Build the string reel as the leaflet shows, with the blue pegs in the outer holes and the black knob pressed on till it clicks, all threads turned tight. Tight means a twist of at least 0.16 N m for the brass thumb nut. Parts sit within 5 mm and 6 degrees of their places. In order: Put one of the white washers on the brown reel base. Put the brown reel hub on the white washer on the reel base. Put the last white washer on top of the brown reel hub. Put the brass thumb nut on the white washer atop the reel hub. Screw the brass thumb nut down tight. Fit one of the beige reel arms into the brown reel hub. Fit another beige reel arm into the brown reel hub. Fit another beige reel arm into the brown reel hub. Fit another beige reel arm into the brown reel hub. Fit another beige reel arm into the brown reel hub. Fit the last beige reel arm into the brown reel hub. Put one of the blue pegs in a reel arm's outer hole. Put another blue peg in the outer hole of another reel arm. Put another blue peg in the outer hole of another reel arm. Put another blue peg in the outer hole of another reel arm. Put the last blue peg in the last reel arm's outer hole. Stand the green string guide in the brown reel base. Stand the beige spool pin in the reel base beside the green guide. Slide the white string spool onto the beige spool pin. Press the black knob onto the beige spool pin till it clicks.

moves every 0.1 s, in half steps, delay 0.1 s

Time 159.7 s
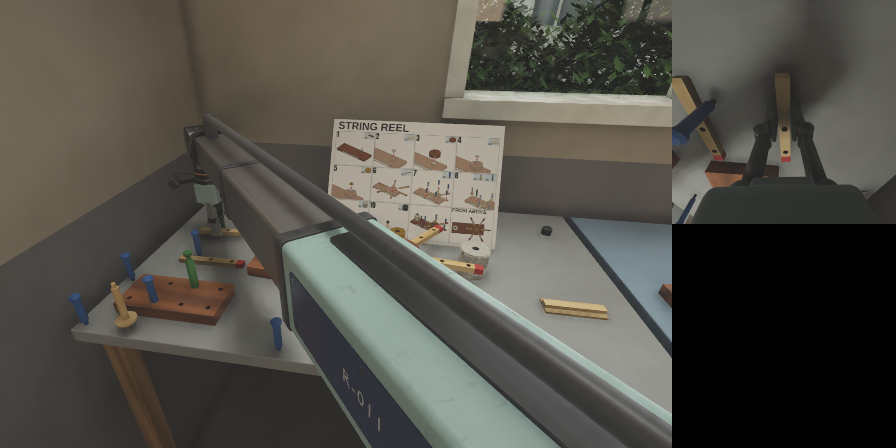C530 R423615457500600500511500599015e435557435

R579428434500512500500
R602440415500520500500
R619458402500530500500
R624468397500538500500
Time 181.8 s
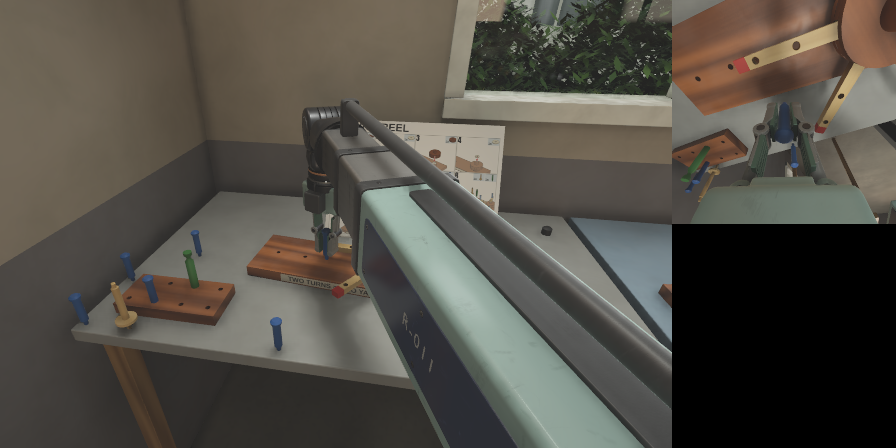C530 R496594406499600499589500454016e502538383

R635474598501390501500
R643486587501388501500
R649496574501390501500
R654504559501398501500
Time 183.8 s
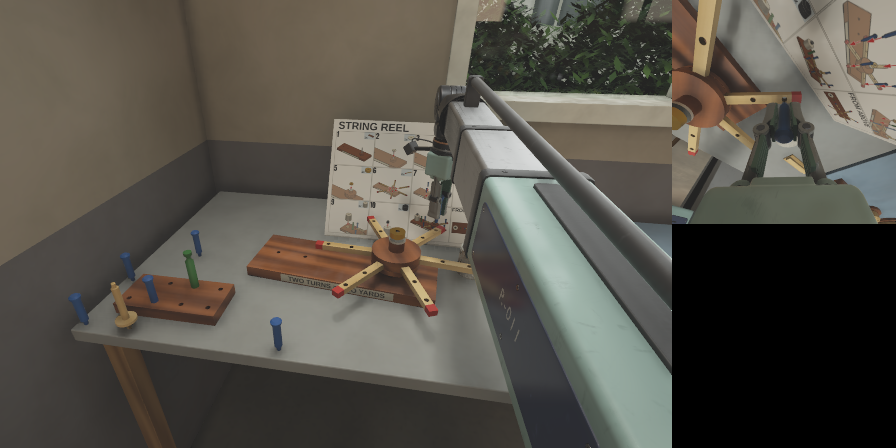C530 R555592436499600498572502569016e553536412

R503520497
R503522497
R503522497
R501522499
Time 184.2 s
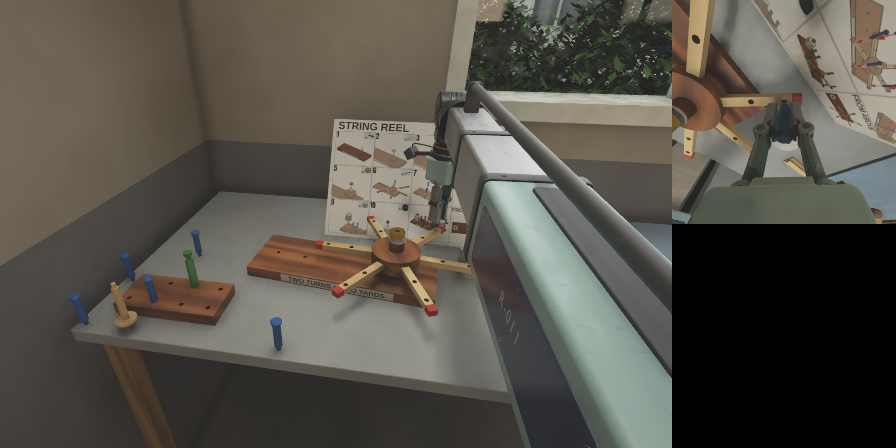C530 R556595435499600499572502569016e553538411

R501520499
R499520499
R499518499
R500516500
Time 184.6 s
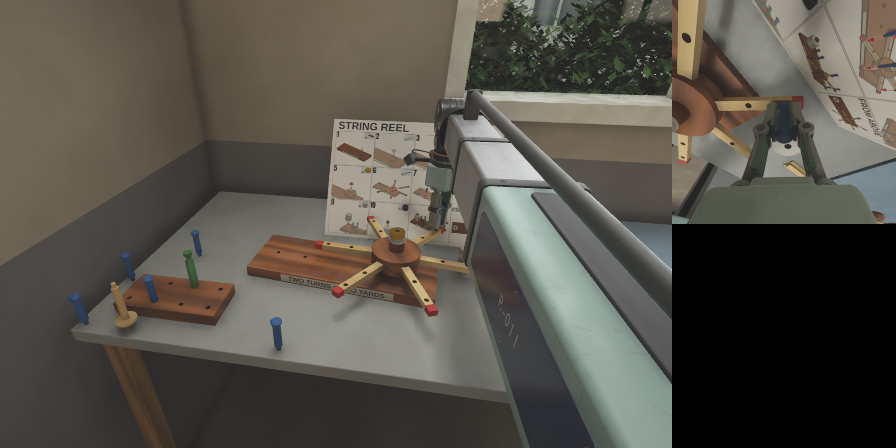C530 R556598435499600498572502569016e554541411

R500510500
hold
R500502500
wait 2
R500500500500500500492
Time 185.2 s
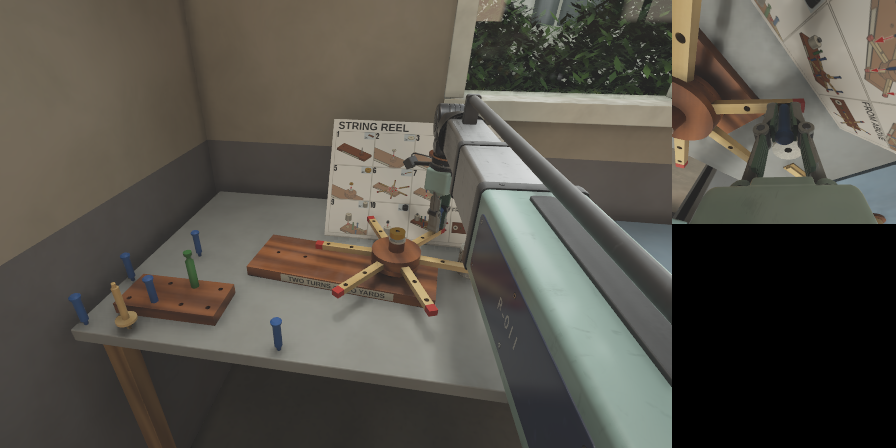C530 R556600435499600498572502569016e553543411

hold
hold
hold
hold
hold
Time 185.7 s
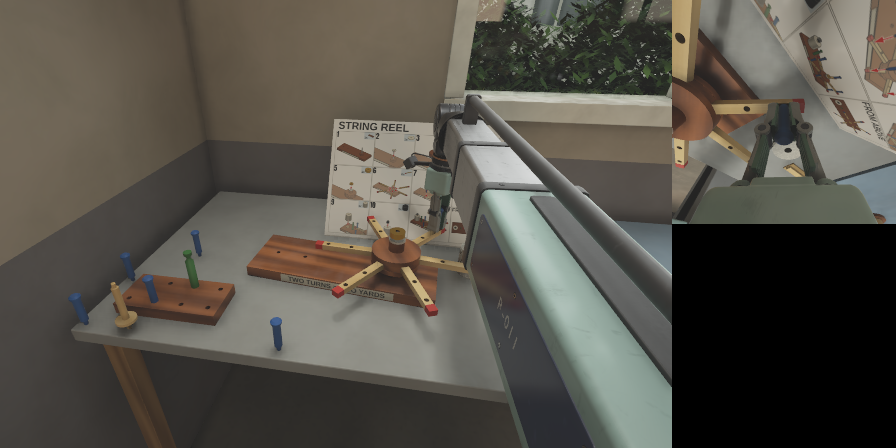C530 R556600435499600499572502569013e553543411

R499500501
R497500503
hold
R496500504
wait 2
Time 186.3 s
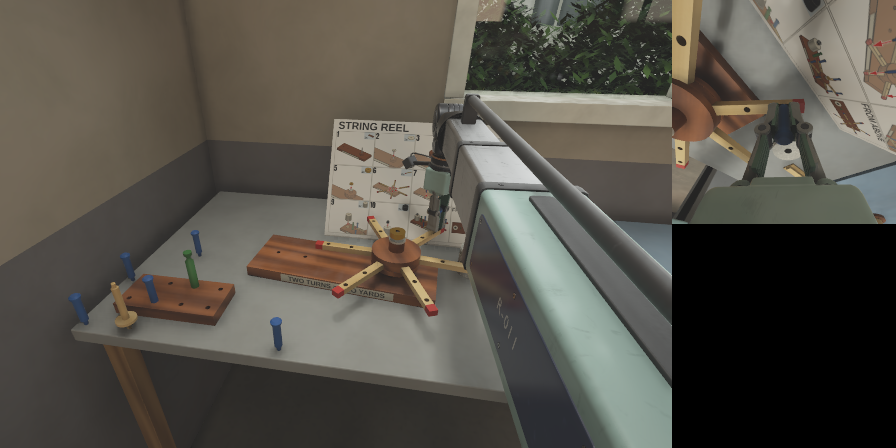C530 R555600435499600498572502569013e553543411

hold
hold
R500500500500500500518
hold
hold
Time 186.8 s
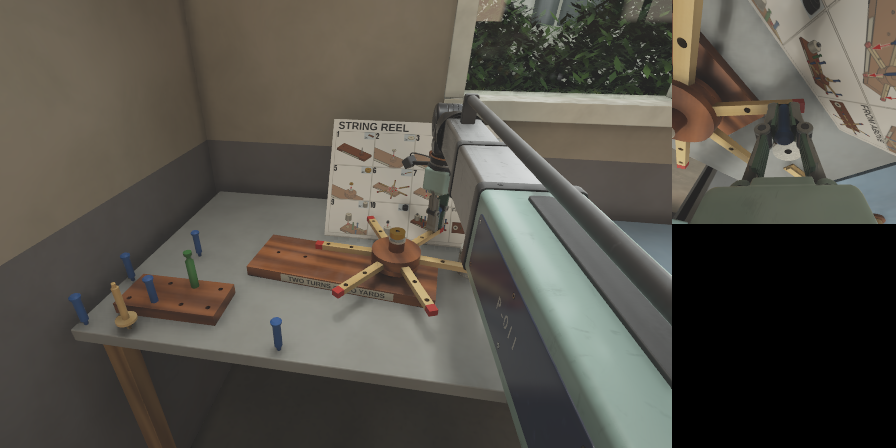C530 R555600435499600498572502569028e553543412

hold
R500492500
R500476500
R500446500
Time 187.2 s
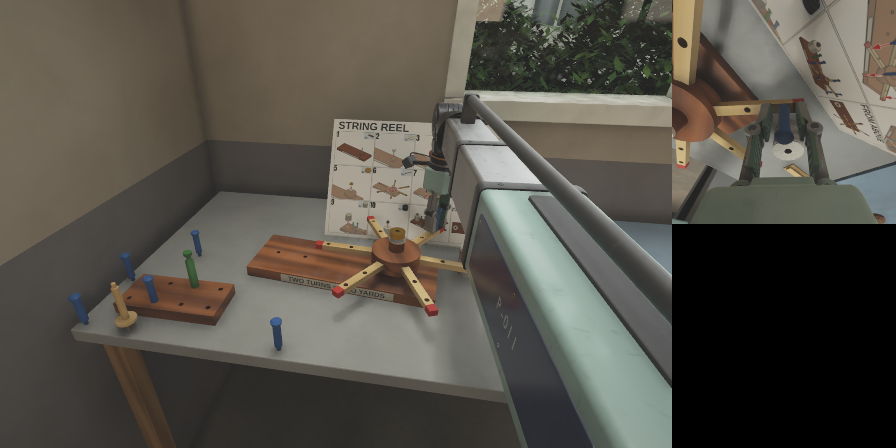C530 R555600435499600498572502569031e553543412

R500410500
R496386496
R490382491
R467402470
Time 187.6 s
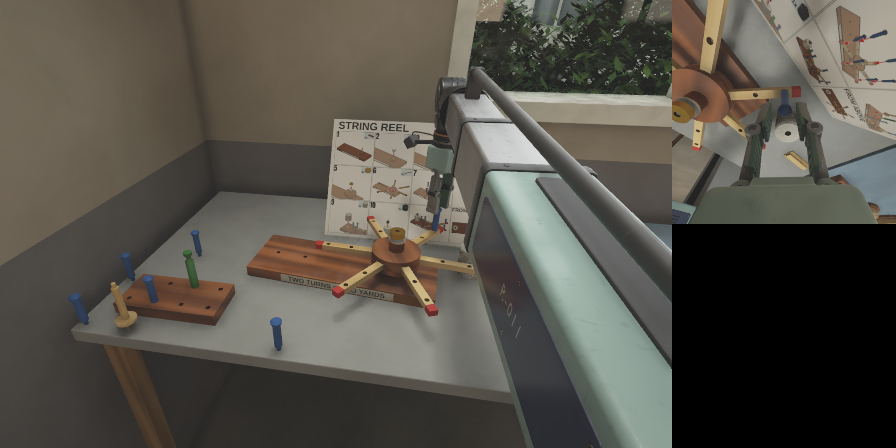C530 R555586435499600499572502569031e553533411

R435436444500502500500
R405472417500506500500
R385500398500508500500
R377518391500512500500
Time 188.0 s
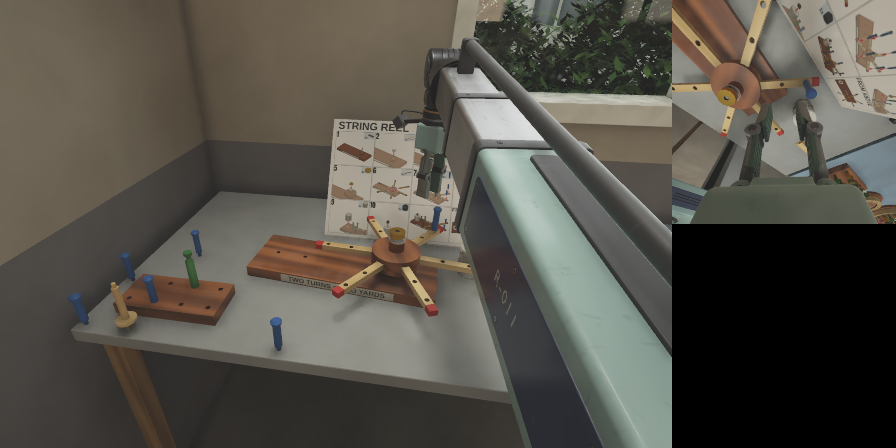C530 R544575426499600499574502568031e546522404

R374530388500514500500
R374534388500514500500
R376536390500514500500
R376536390500514500500
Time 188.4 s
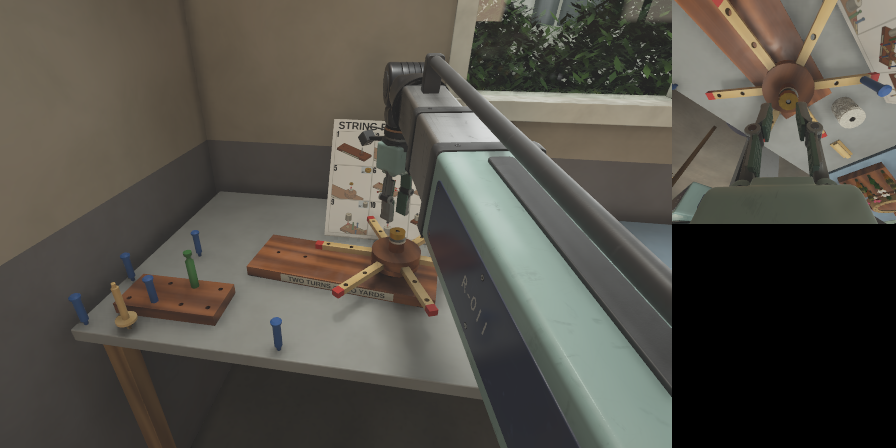C530 R522580406499600499579501561031e524527382

R376536390500516500500
R376538390500516500500
R376538390500516500500
R377538388500514500500
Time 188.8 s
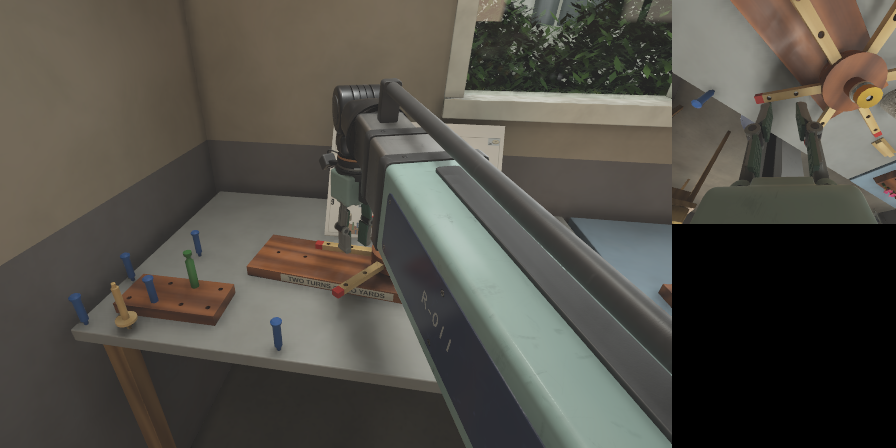C530 R504586390500600500583500555031e511531369

R374536388500514500500
R382536395
R394532406501508501500
R416526423
